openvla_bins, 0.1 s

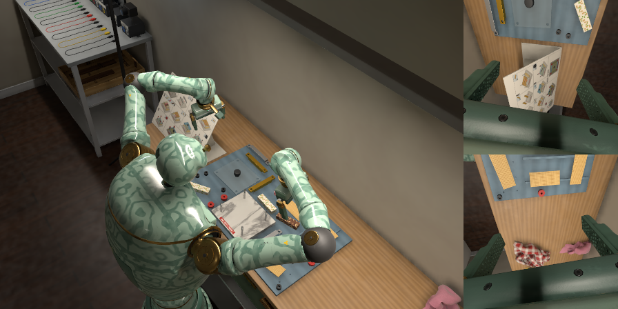R 216 167 1412, 24 69 68, 66 -64 40, 110. L -92 -135 1698, 5 49 87, -90 40 -18, 110. Base. Camera 2354, 2 -70 -71

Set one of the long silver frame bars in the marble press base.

127 132 132 128 128 128 255 128 132 133 128 128 128 255 128 128 128
